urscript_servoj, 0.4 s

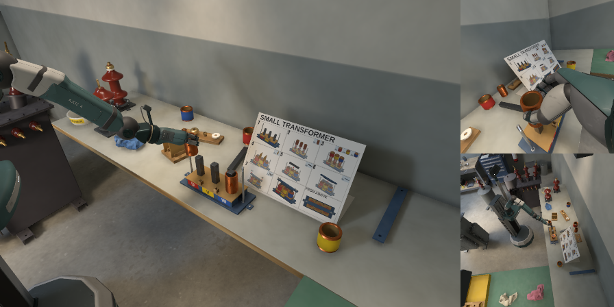R joints 3 34 103 -18 64, 755 2 229, 60 51 -62, 66 -75 1, 43, tips 15 15 124, 21 73 125, 4 73 125. Torso joints 598. Base. Camera 542 -939 814, 30 76 -57, 92 -39 -4
servoj([0.0504, 0.5992, 1.7986, -0.3202, 1.1214])
rq_move(142)
set_thumb([0.015, 0.015, 0.124])
set_index([0.021, 0.073, 0.125])
set_middle([0.004, 0.073, 0.125])
set_torso([0.598])
set_base([0.000, 0.000, 0.0000])

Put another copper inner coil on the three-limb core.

servoj([0.0460, 0.6858, 1.6975, -0.3111, 1.1260])
rq_move(180)
set_thumb([0.017, 0.029, 0.122])
set_index([0.021, 0.065, 0.124])
set_middle([0.004, 0.067, 0.124])
set_base([0.000, 0.000, -0.0002])
